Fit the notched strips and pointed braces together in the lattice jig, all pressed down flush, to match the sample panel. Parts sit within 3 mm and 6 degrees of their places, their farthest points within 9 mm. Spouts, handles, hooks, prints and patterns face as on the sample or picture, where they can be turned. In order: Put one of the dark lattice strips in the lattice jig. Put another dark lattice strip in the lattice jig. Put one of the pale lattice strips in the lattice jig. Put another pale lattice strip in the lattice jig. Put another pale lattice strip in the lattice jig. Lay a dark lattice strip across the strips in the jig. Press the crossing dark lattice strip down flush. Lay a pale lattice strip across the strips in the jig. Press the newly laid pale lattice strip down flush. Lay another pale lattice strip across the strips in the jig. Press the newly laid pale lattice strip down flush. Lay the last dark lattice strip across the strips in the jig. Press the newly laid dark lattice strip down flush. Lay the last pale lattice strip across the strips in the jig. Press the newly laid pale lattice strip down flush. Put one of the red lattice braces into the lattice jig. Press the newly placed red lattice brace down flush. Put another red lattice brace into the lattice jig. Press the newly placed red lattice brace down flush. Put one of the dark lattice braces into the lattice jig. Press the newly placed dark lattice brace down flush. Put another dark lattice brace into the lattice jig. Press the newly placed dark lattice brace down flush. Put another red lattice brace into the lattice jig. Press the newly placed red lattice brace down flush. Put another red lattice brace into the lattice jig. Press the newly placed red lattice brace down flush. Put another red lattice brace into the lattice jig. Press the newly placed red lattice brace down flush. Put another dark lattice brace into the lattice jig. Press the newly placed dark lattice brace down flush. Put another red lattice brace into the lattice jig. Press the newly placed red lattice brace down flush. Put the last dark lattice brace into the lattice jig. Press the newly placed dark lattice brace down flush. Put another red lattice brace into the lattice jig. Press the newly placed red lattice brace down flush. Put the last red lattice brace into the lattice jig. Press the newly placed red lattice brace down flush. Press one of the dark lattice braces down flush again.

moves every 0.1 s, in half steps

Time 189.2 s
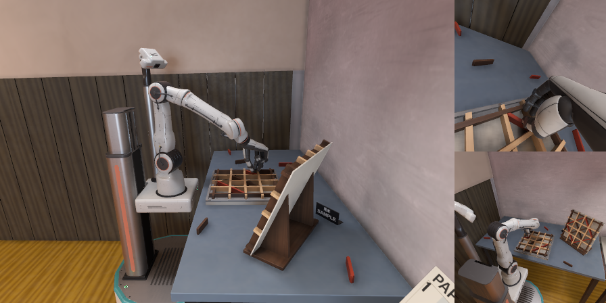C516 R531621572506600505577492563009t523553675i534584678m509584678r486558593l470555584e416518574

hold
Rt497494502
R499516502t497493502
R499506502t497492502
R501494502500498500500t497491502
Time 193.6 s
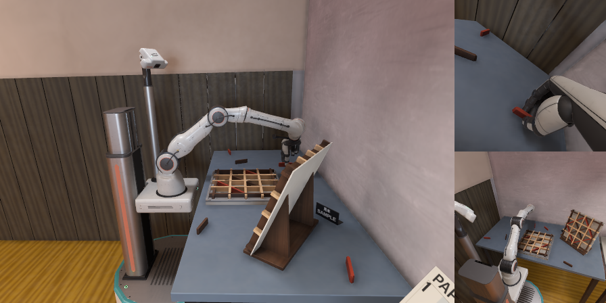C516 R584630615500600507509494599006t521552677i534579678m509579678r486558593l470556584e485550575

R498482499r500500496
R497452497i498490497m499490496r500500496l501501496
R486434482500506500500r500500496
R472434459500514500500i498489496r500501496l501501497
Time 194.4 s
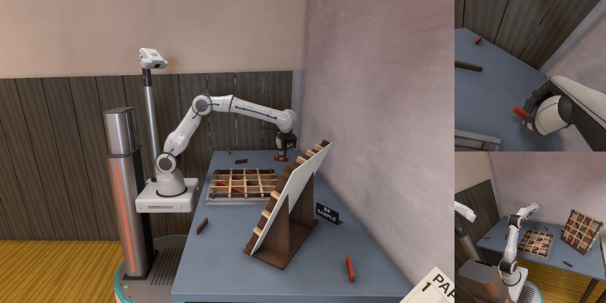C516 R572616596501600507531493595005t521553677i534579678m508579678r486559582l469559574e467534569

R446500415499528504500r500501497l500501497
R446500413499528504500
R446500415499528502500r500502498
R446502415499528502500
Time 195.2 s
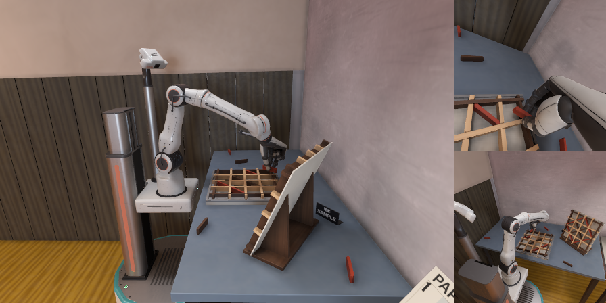C516 R549615559502600508569493572005t521553677i534579678m508579678r486561579l469559572e440521565

R462510440499520502500
R477520463499512502500
R488522482
hold
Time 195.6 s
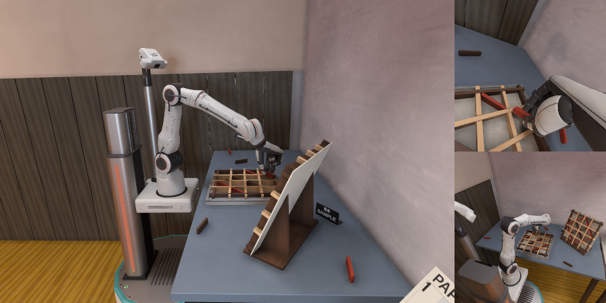C516 R544619552502600509574493567005t521553677i534579678m508579678r486561579l469559572e436521564

R500502500498500501500
hold
hold
R500504500500502500500
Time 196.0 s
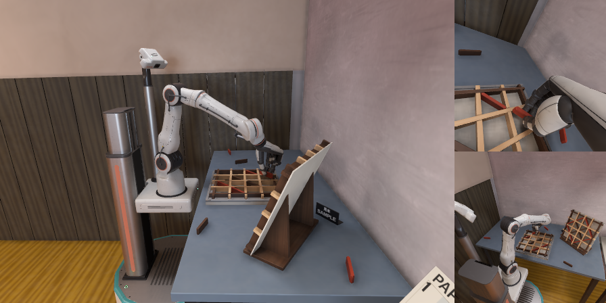C516 R544618552501600508574494567005t521553677i534579678m508579678r486561579l469559572e436521564

R501508498502504501500
R501510498
R501510498503502503500
R502508499502500501500
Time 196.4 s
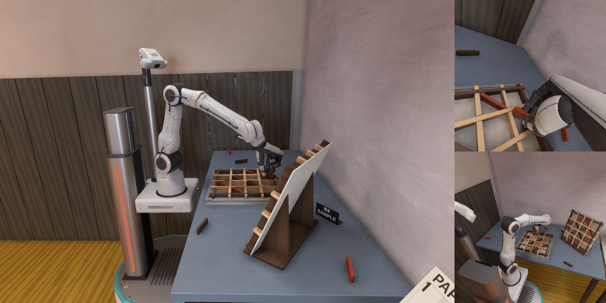C516 R544620552500599510576493565005t521553677i534579678m508579678r486561579l469559572e437521564

R503508497
R498508499495500497500
R498510499493500494500
R498514501493500494500
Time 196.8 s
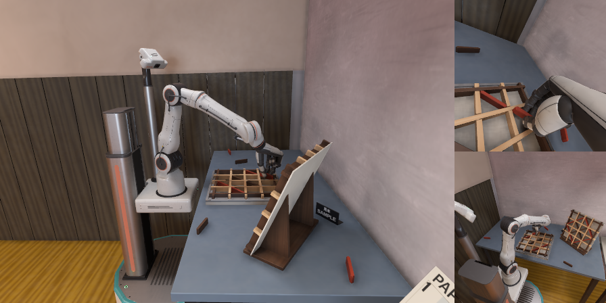C516 R544621552503600507575493566005t521553677i534579678m508579678r486561579l469559572e436521564

R498516501495500495500
R498514499497500497500
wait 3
R500502500
hold
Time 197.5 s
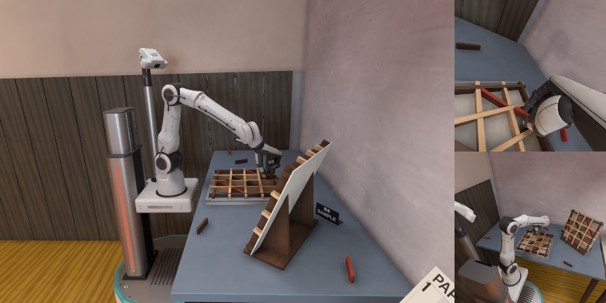C516 R544622552505600505575493566005t521553677i534579678m508579678r486561579l469559572e434520565

hold
hold
R500502500
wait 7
Rt502517494i498492497m500492496l499500500
Rt501507498i499497499m500497499
Rt500499500i500501500m500501500r501500500
Rt500499500i500501500
Rt500499500i500502500m500502500r499500500l501500500
Rt500498500i500502500m500502500r499500500
Rt500497500i500503500m500503500
hold
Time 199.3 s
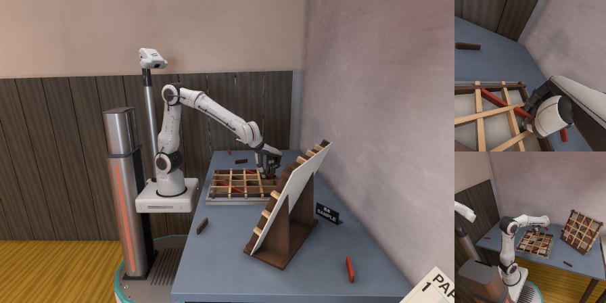C516 R544622552505600505575493566013t521548677i534583678m508583678r486561579l468559572e434520565

Rt500499500r500500504l501500503
Rt501501500r500498505l501497507
R498500499r500497510l502496506
R498488499l501499505
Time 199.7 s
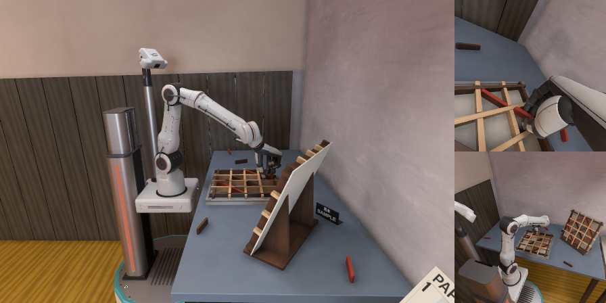C516 R544622552505600505575493566014t521549677i534583678m508584678r486558587l469556578e434520565

R500476500r500500505l500501504
R504470501501500498500r500500503l500501504
R510472503501500496500r500500503
R519484507
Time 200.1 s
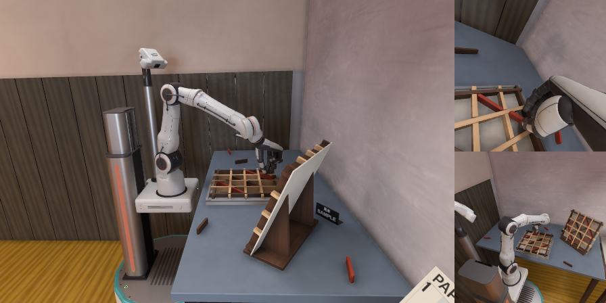C516 R546616552507600505575491566014t521549677i534583678m508584678r486558592l469557583e433520566

R526500511r500500502l501499501
R519512507
R506518500l501499501
R499520498
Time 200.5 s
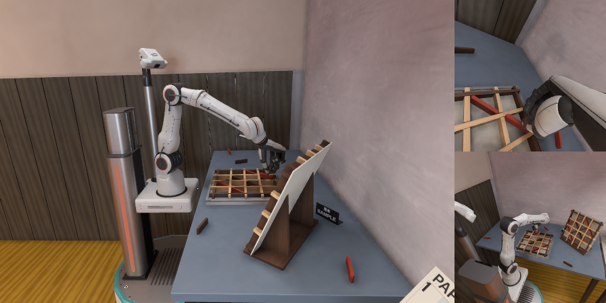C516 R549618553506600505575492566013t521549677i534583678m508584678r486557594l470556584e436520565

R496520499
R498522501l500500501
R498524499t500499500
R496526499
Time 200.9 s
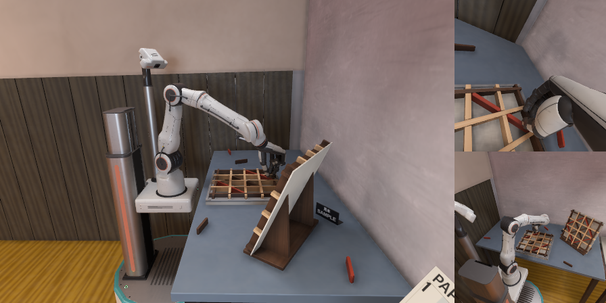C516 R549621553506600505575492566012t521550676i534583678m508584678r486558594l470556585e437521565

R495524497
R497518497
Rt500496501
R498518499t499495501
hold
R498516499t499494502
R498506501t499493502
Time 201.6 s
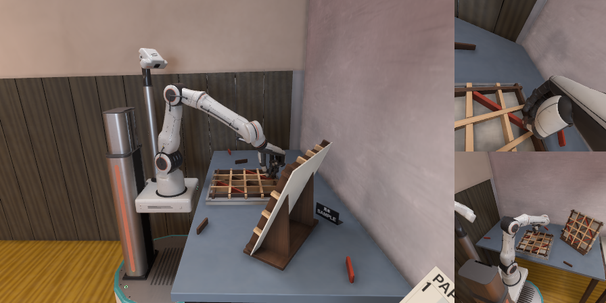C516 R549621553506600505575492566010t522553675i534583678m508584678r486558594l470556585e437521565

R499494504
R494476513500502500500t499492502
R488462528500504500500t500498501
R478470558501506498500t500502500
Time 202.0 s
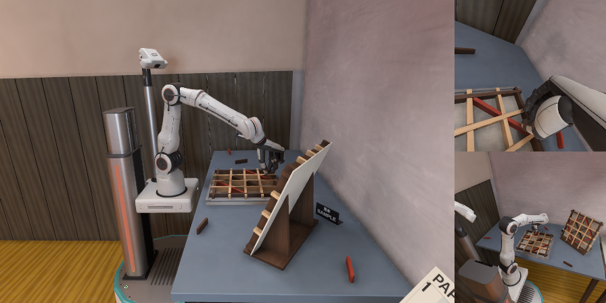C516 R547617556506600505576492564018t521545678i534583678m508584678r486558594l470556585e433520567

R469492585502510499500t501504499
R463500600502512499500
R461502601501512498500
R461502599501510498500
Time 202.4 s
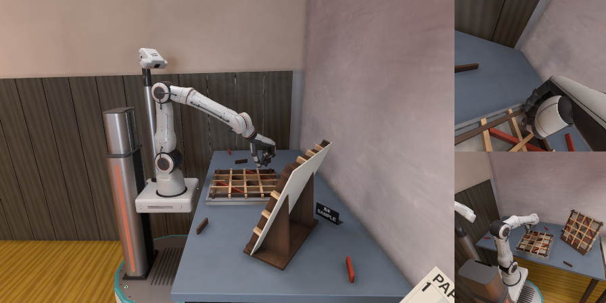C516 R540615576507600505581491558013t522549677i534583678m508584678r486558594l470556585e418518574

R461502599502510499500
R463500602502512499500
R463500602502512499500
R461502599502510499500
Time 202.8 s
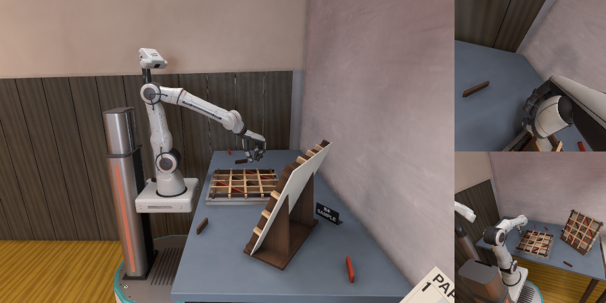C516 R533615595509600504585490551013t522549677i534583678m508584678r486558594l470556585e404519574

R462502595502510499500
R467500586504510499500
R471500577504508499500
R473502569502508501500
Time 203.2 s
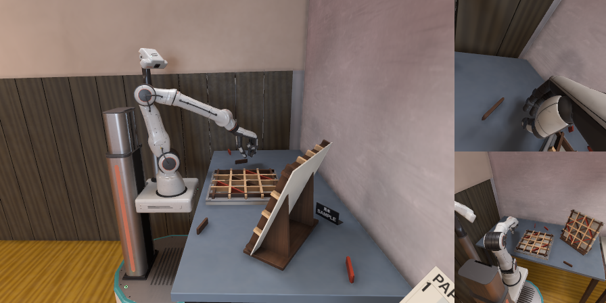C516 R525615617511599504589489544013t522549677i534583678m508584678r486558594l470556585e398520568

R475502570502508501500
R476502568502508499500
R473502569502508499500
R473502571502508501500
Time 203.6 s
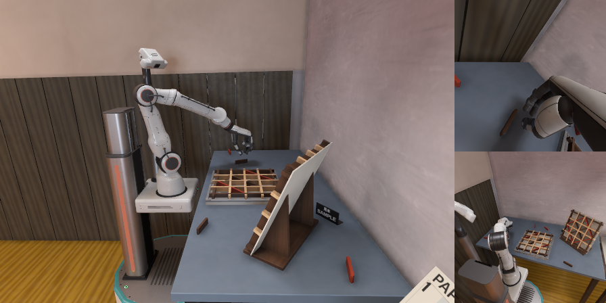C516 R520615632512599504591488539013t522549677i534583678m508584678r486558594l470556585e399520564

R474502574502508501500
R473502578502508499500
R467502586502510499500
R464502596502512499500
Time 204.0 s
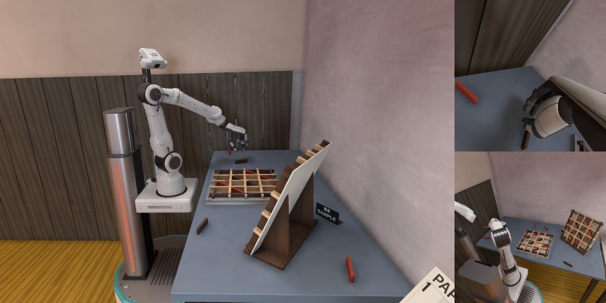C516 R514615649513599503594487532013t522549677i534583678m508584678r486558594l470556585e407519564

R465502600502512499500
R465502600502510501500
R463502600502510501500
R463502600502510501500
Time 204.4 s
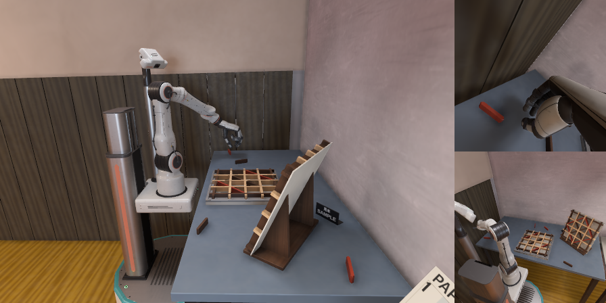C516 R506615671515599503596485523013t522549677i534583678m508584678r486558594l470556585e417518574

R464504596501510498500
R470514583501508498500
R483534549502504501500
R495542517
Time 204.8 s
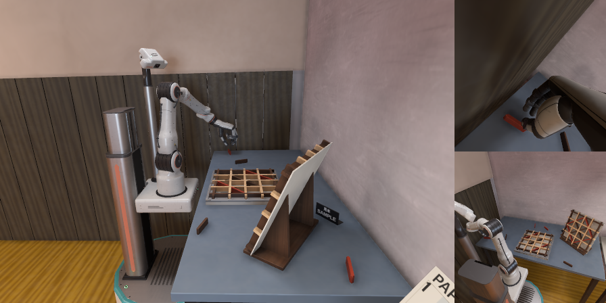C516 R500618689516599501597484517013t522549677i534583678m508584678r486558594l470556585e423519588

R500528500502500501500
hold
hold
hold
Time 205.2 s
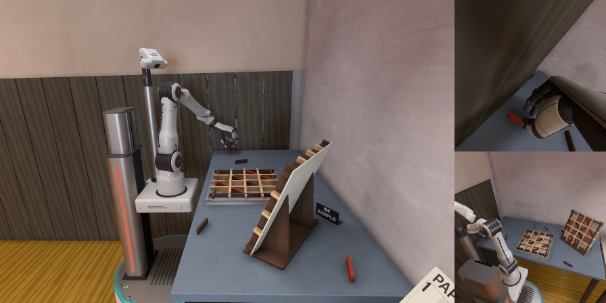C516 R500621689516599502597484517013t522549677i534583678m508584678r486558594l470556585e423520590

hold
hold
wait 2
R501512498
R501524498
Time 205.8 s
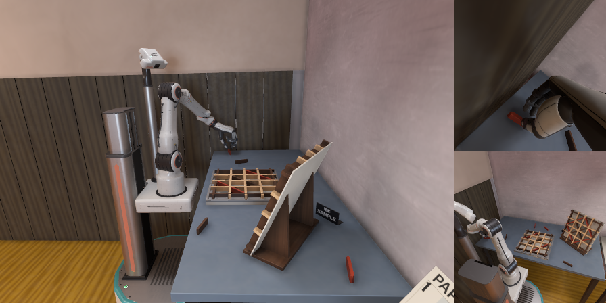C516 R500623689516599502597484517013t522549677i534583678m508584678r486558594l470556585e423520590

R501532498
R501530498
R501526498
R501520498
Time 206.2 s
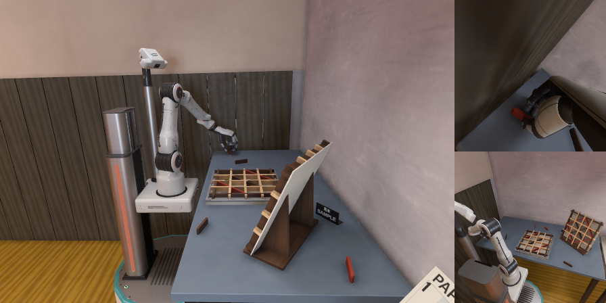C516 R500629689516599502597484517013t522549677i534583678m508584678r486558594l470556585e424520592

R498512499
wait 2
R501500498
Rt500502500i500496500m500496500
R501502498t500505500i500494500m500494500
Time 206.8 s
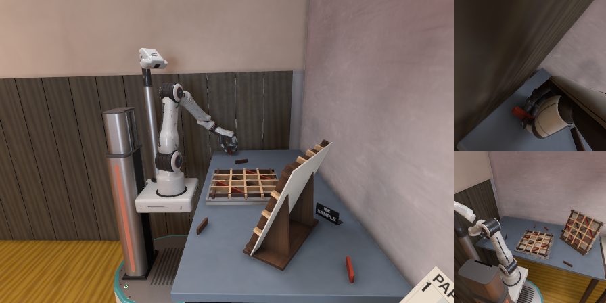C516 R500630689516599502597484517012t522549677i534583678m508583679r486558594l470556585e425520593

Ri500494499m500494499
Rt500501500i500498499m500499499
Rt500508497i499496498m500496497r500500499l501500498
Rt501516495i498493498m500493497r500500496l501500496
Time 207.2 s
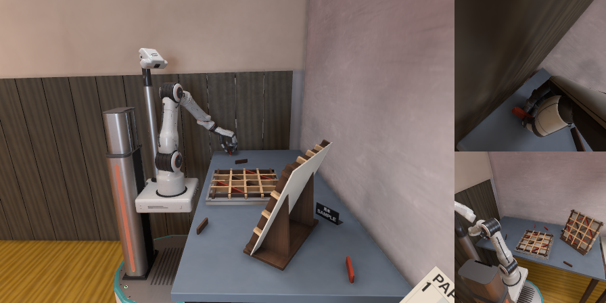C516 R500630689516599502597484517007t522551677i534579678m509580678r486558594l470556584e425520593

R501496498t502521493i498490497m500491496
R501470498r500500496l501501496
R502444492500502500500t502520493i498490496m499490496r500500496l501501496
R509434465499506502500r500500496
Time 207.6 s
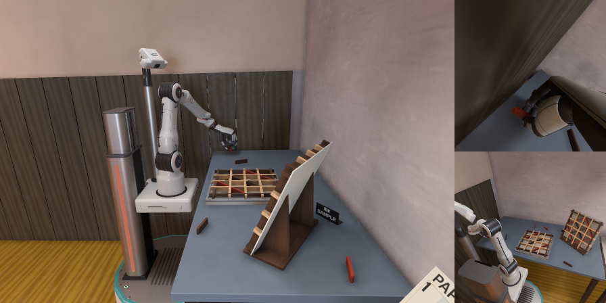C516 R500623688516599502597484516005t522552676i534578678m509579678r486557588l470557579e423520590

R517442436501512502500r500501496l500501497
R523462413502516501500r499501496l500501497
R526490403499518502500
R530502396499520502500r499501496l500501497
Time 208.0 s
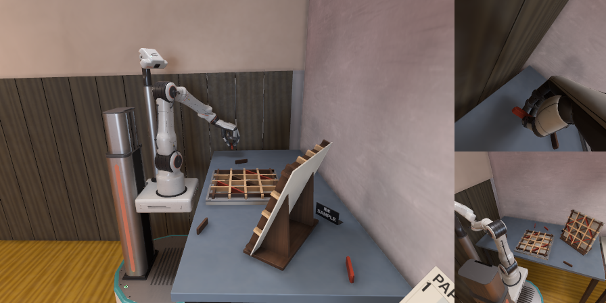C516 R505615671515599502599485506005t522552677i534578678m509578678r486558583l470558575e419518577

R530504396500520500500
R530504396498520499500
R530502396498520501500r500502498l500501499
R530502396499520502500
